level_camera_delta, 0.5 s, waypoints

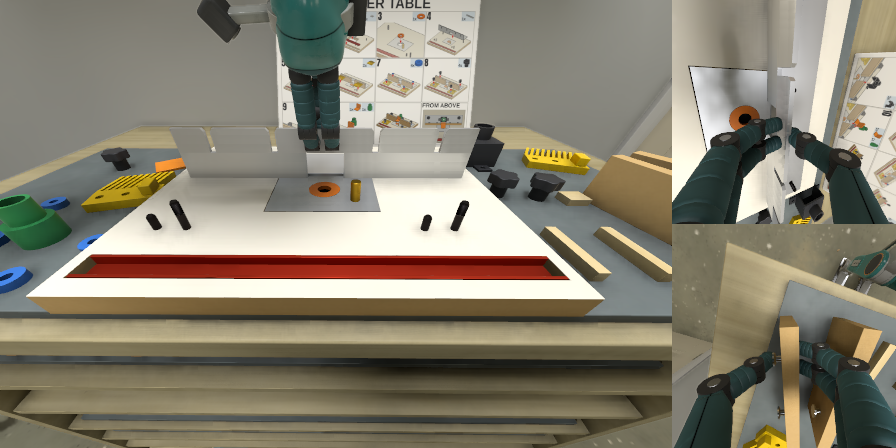R 437 119 176, 0 100 1, -93 0 -36, 19, tips 0 -17 145, 12 19 147, -12 19 146. L -16 82 287, 3 90 43, 0 -43 90, 1, tips 0 9 145, 12 -9 146, -12 -9 146. Base. Head 0 38. Camera 179, 0 62 79, 100 0 0

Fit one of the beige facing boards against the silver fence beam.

R500500500500500500485t500529485i500474488m500475489 L501463502496500503499t500472482i500523488m500524487 B500500500
